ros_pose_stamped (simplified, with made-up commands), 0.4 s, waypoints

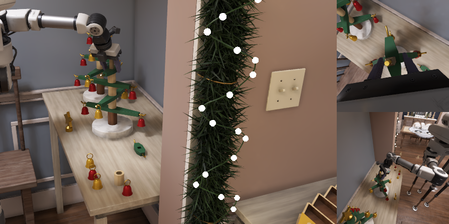R 771 72 282, 45 16 -88, 35 -94 1, 52. Base. Camera -274 -1118 800, 70 59 -41, 66 -75 4
pose: {position: {x: 0.7710, y: 0.0716, z: 0.2821}, orientation: {x: -0.954, y: -0.172, z: -0.243, w: 0.038}}
gripper: {position: 0.0519}
base: {forward: 0.0000, left: 0.0000, turn_left: 0.000}

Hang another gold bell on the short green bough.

pose: {position: {x: 0.7183, y: 0.0505, z: 0.3131}, orientation: {x: -0.971, y: 0.002, z: -0.240, w: -0.004}}
base: {forward: 0.0002, left: 0.0000, turn_left: 0.000}
